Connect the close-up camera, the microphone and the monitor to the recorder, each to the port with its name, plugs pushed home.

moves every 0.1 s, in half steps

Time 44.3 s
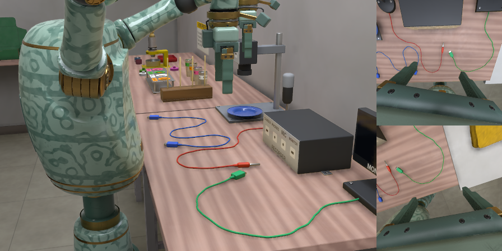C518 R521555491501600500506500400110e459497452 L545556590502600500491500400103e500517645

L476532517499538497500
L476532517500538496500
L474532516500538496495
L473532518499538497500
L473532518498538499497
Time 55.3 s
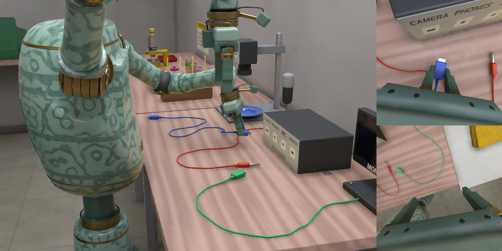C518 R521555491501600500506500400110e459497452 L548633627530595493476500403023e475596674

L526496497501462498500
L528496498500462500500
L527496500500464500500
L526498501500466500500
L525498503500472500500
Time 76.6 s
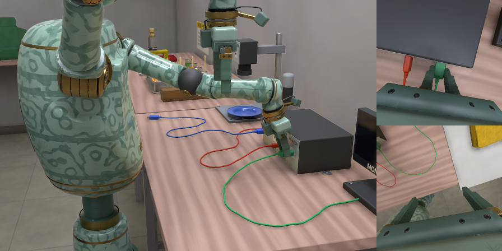C518 R520555491501600500506500400110e459497452 L576632575530595507519501402023e503582617

L496498503499500502500
L495498502499500502500
hold
hold
L497498501500500500500
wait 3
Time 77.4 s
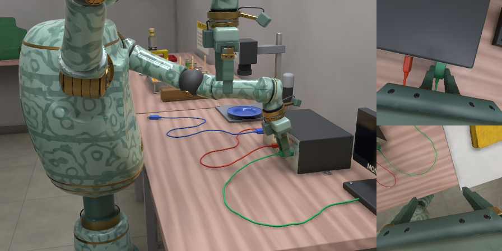C518 R521555491501600500506500400110e459497452 L576632575530595506519500402023e503582618

L497498501
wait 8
L498498499500500500514
hold
hold
L499500502
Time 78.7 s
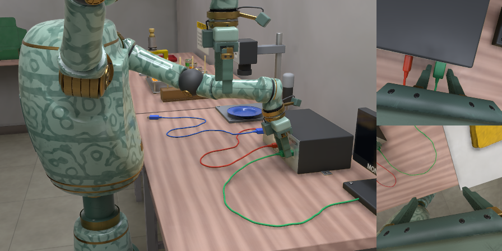C518 R521555491501600500506500400110e459497452 L576632575530595506519500402037e503582617

L497496501
L493490501500502500500
L487480500499506502500
L482468500499512502500
L477466507500518500500
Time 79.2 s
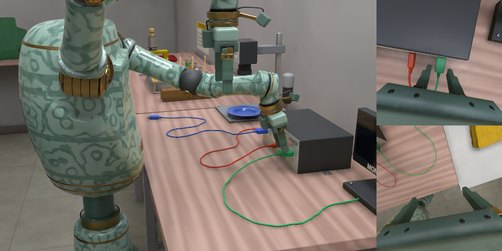C518 R521555491501600500506500400110e459497452 L573627576530595504513500401037e503583620

L470474521501524498500
L465484536501530498500
L459496549500534500500
L456504554500536500500
L455506556500538500500
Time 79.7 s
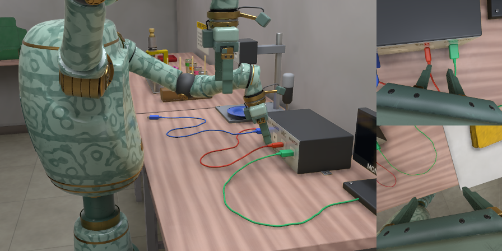C518 R521555491501600500506500400110e459497452 L562625587531595495483501402037e499590638

L454506558500540500500
L456506559500540500500
L456506559502538501500
L456506559501538503500
L455506556499540502500
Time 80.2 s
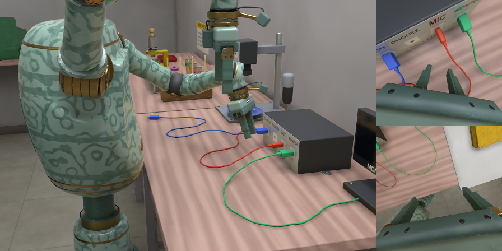C518 R521555491501600500506500400110e459497452 L550626602527595484448501414037e489594659

L455506556500540500500
L456506559500538500500
L456506559500538500500
L455506556500538500500
L455506556500538500500
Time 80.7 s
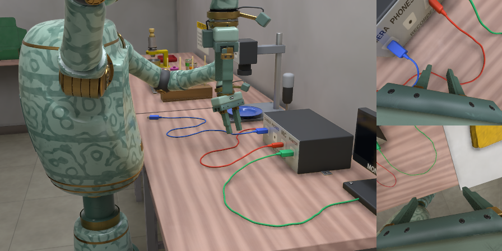C518 R521555491501600500506500400110e459497452 L538627618520595475421501439037e476594675

L457506557501538503503
L457504557501538503500
L455504556500538500500e451490538
L455506556500538500500
L455506556500540500500
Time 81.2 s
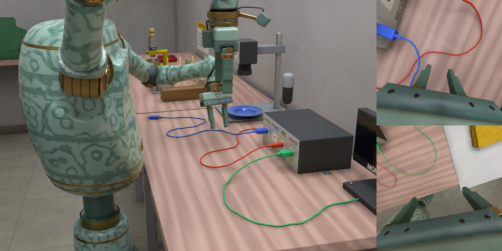C518 R521555491501600500506500400110e459497452 L526629633510595470404501471040e462591687

L457506557500540500500
L457506557502538501500
L457504557502538501500
L455504556500538500500
L455506556500538500500
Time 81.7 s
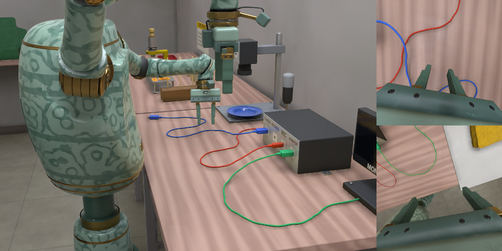C518 R521555491501600500506500400110e459497452 L515630649499595468400501507040e451584695

L455506556500538500500
L455504556500540500500
L455504556502540501500e468476516
L457506557502538501500
L457506557500538500500
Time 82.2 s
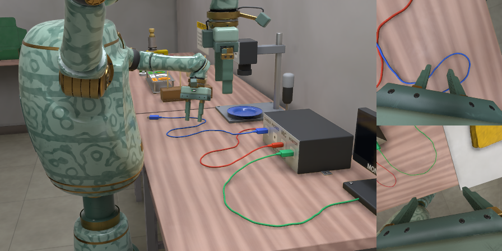C518 R521555491501600500506500400110e459497452 L503632664487595471409501542040e441576700

L455504556500538500500
L455504556502538501500
L455506556502540501500
L455506556500540500500
L454504558500538500500
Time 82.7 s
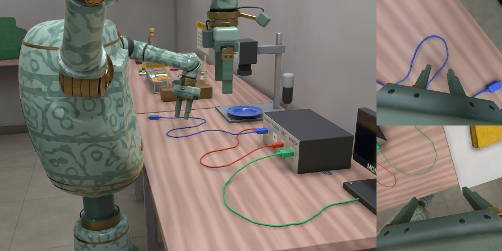C518 R521555491501600500506500400110e459497452 L491633679478595477430501572040e434564704

L454504558500538500500
L455504556500538500500
L456504554501540498500
L457504557503540499500
L457504557502538501503
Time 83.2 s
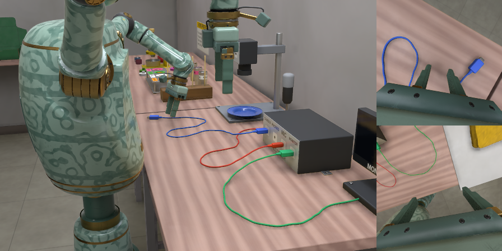C518 R521555491501600500506500400110e459497452 L479635695472595487460500592041e435542705

L455504556500538500500
L455504556500540500500
L455504556500540500500
L459504553500538500500
L461504548502532501500
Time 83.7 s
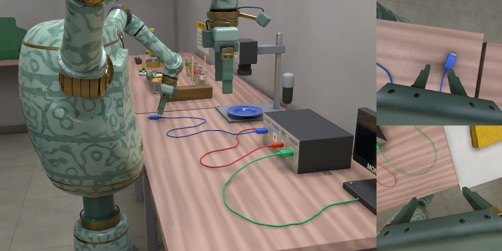C518 R521555491501600500506500400110e459497452 L467636710469595498495501600043e433534703

L469504536502526501500
L482502524500518500500
L489500514500510500500
hold
hold
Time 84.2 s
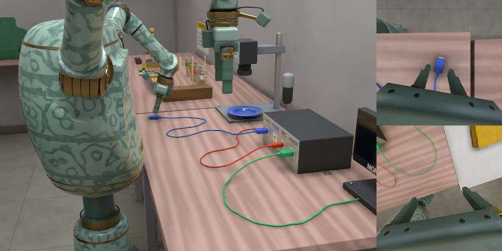C518 R521555491501600500506500400110e459497452 L463637715469595501506500600043e432532703

hold
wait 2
L498506499500500500497
L496516500500500500494
L495524502
L495528502503500499500
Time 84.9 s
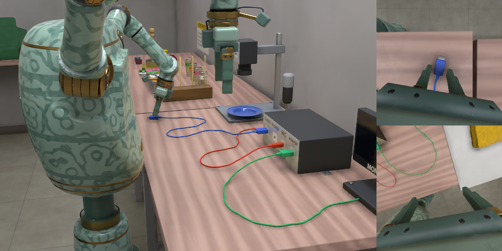C518 R521555491501600500506500400110e459497452 L462640715469595502506500600037e432534703

L496524500
L496518498
hold
hold
hold
L500500500500500500462
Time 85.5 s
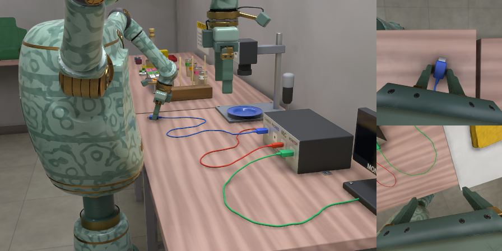C518 R521555491501600500506500400110e459497452 L462644715469595503506499600037e432537704

hold
hold
hold
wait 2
L502492501500496500500
L506484501500490500500
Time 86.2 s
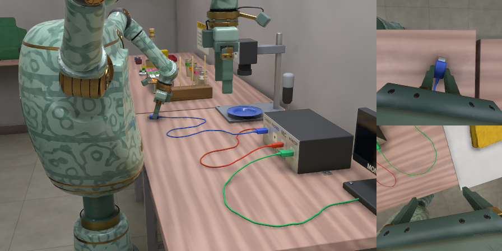C518 R521555491501600500506500400110e459497452 L462643715469595502504499600023e432537704

L513472500500480500500
L520466501500474500500
L521466501500468500500
L523468502497464501500
L525472503497464501500
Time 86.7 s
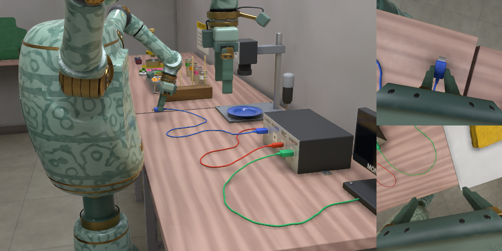C518 R521555491501600500506500400110e459497452 L468634715470595492476500597023e433534703

L526474501500462500500
L526474501500462500500
L528474502500462500500
L528476502500462500500
L526476501500462500500e510492498
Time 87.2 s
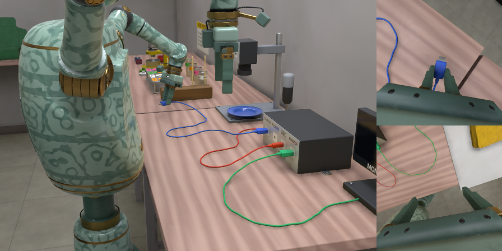C518 R521555491501600500506500400110e459497452 L476628716474595482443500582023e434535703

L527474500500462500500
L526474501500462500500
L526474501500462500500
L526474501500462500500
L528474502500462500500
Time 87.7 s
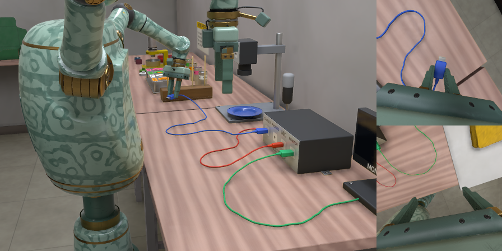C518 R521555491501600500506500400110e459497452 L483621716482595475418500557023e436533703

L528476502500462500500e497504501
L528474502500462500500e493506501
L527474500500462500500e492510503
L526474501500462500500e495506502
L526474501500462500500e495506502
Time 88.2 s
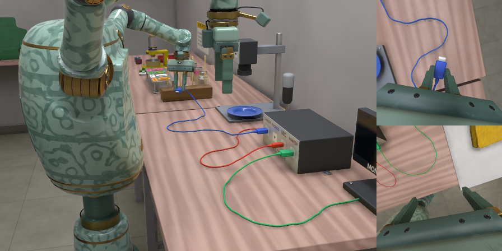C518 R521555491501600500506500400110e459497452 L490614717492595470403500523023e435534703

L526474501500462500500e495506502
L526474501501464498500e492508503
L526474501501462498500e490506502
L527474500500462500500e495506502
L529476500500462500500
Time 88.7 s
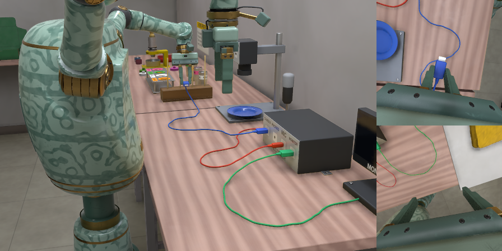C518 R521555491501600500506500400110e459497452 L498607717504595470401500488023e433535704

L528476502500462500500e498498499
L526474501500462500500e497502501
L526472501500462500500
L526474501500462500500
L527476500500462500500e500500500
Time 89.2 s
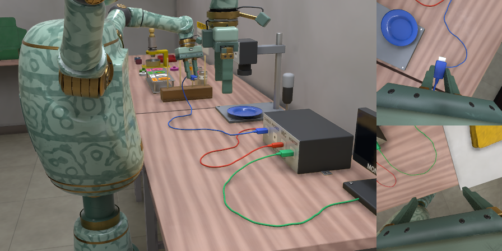C518 R521555491501600500506500400110e459497452 L505600718514595473412500453023e433534703

L529474500501462498500e497502501
L528474502500462500500e504490497
L528472502500462500500
L526474501500462500500e506484496
L526474501501462498500e503492499
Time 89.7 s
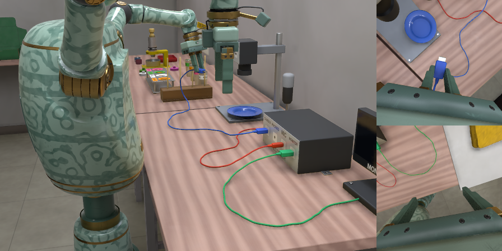C518 R521555491501600500506500400110e459497452 L513593718523595480434500425023e434531703

L526474501500462500500e506486496
L528474502500462500500
L528474502500462500500
L527474500500462500500
L527474500500462500500
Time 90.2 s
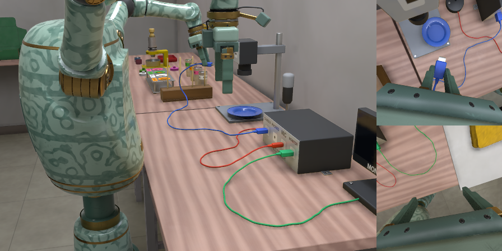C518 R521555491501600500506500400110e459497452 L521587718528595490465500406023e437525701

L526474501501464498500
L528474502501464498500e518480491
L530476503500464500500e523482489
L532478507500464500500
L537482507500468500500
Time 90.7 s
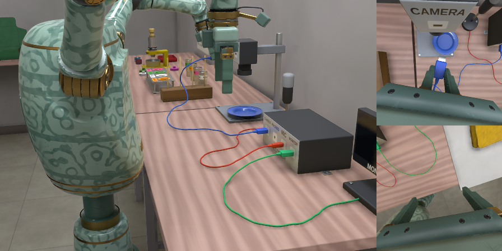C518 R521555491501600500506500400110e459497452 L529580719530595500499501400023e444518697

L541482507500472500500e544484483
L543486507500476500500e545498489
L542490509501478498500e544506492
L534494508501484498500e534508494
L521496503500492500500e522506495
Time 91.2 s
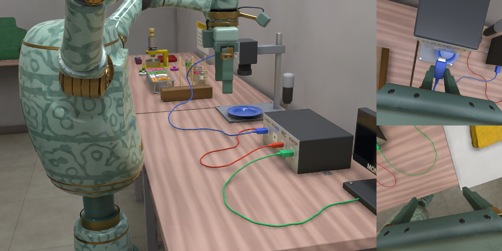C518 R521555491501600500506500400110e459497452 L540578721529595506518501402023e455517693

L508498502500496500500
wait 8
L498498499
hold
hold
hold
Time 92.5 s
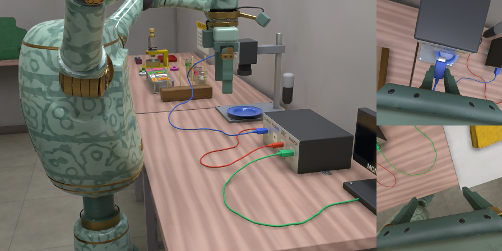C518 R521555491501600500506500400110e459497452 L540578721529595506519501402023e456517693

L505498504501498498500
L508498506e507510503
L511500505e509514504
L513500506498498499500e511512501
L513500504499498497500
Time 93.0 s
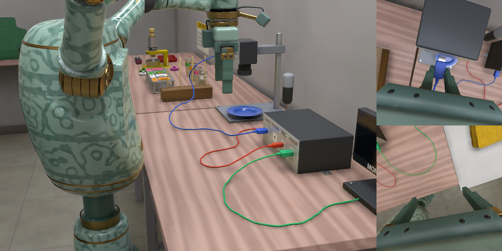C518 R521555491501600500506500400110e459497452 L543578723530595506521500402023e458519693

L516498503
L517498502502500496500
L521498503
L524498505501500494500
L526498506
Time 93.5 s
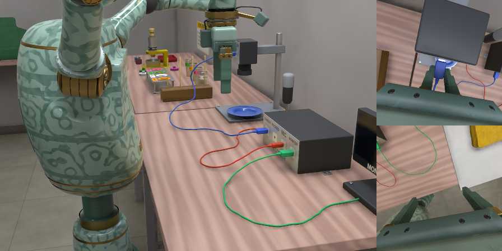C518 R520555491501600500506500400110e459497452 L545578723531595506520500402023e462520692

L523498507502498492500
hold
hold
hold
L524496505
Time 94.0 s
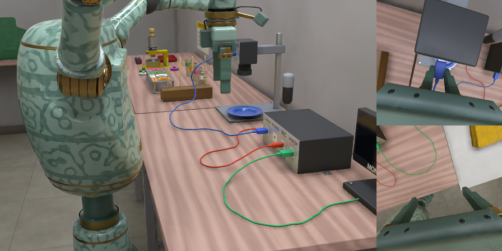C518 R520555491501600500506500400110e459497452 L545578723531595507520500402023e462520692

L526498506
L529498505503500490500e504512506
L531498506e499514506
Le501508503
hold
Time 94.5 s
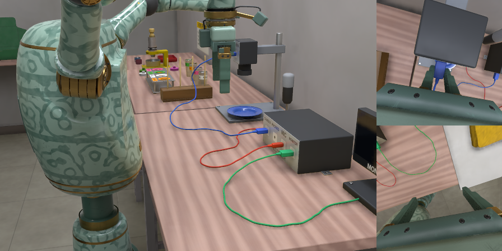C518 R519555491501600500506500400110e459497452 L546578723532595507520500402023e463522693

hold
L521498503501498494500
L513498502501498498500
L504498500499498502500
L499498497498500504500
L497498496499500502500
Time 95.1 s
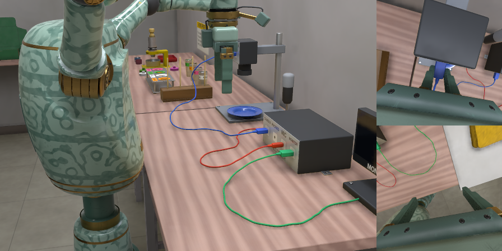C518 R521555491501600500506500400110e459497452 L546578723529595507521500402023e462521693

hold
hold
L499500497500500500514
hold
hold
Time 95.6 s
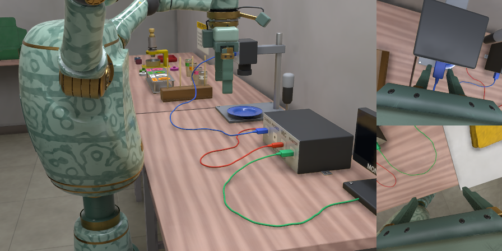C518 R521555491501600500506500400110e459497452 L546578723529595507521501402037e462521693

L498498499
L498498499
L492492498
L482484496
L468470493
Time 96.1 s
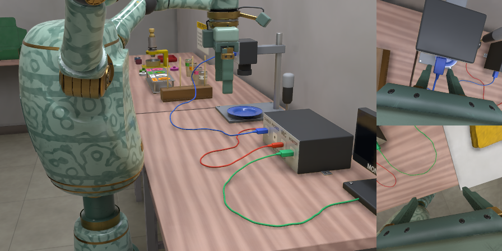C518 R521555491501600500506500400110e459497452 L543575722529595507521501402037e460520694

L456460494500502500509
L449456495
L443460499500500500510
L443466504
L450472507500500500504
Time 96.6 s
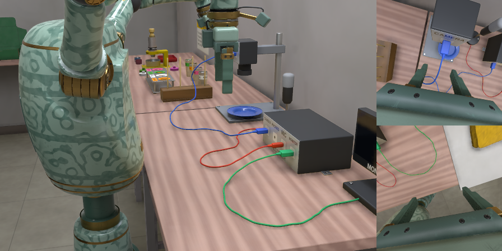C518 R521555491501600500506500400110e459497452 L529565722530595507520501402060e444519697

L464480505
L479488503
L489494499
hold
hold
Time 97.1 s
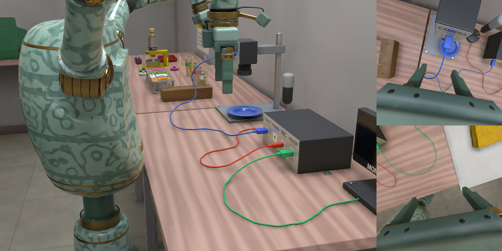C518 R521555491501600500506500400110e459497452 L525563722530595507520500402060e439520699

hold
hold
hold
hold
hold
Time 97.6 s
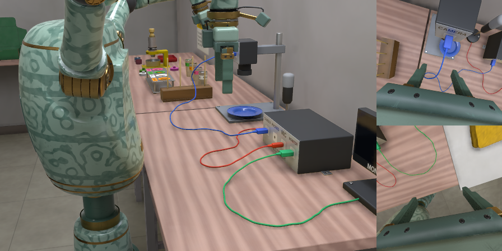C518 R521555491501600500506500400110e459497452 L525563723530595507520500402060e439520698

hold
hold
hold
hold
hold
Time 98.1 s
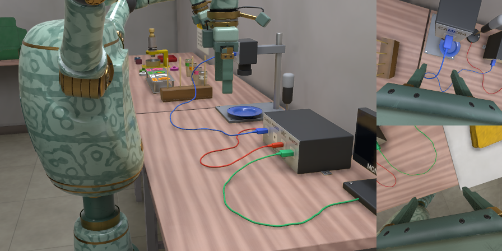C518 R521555491501600500506500400110e459497452 L525563723530595507520500402060e439520698

done
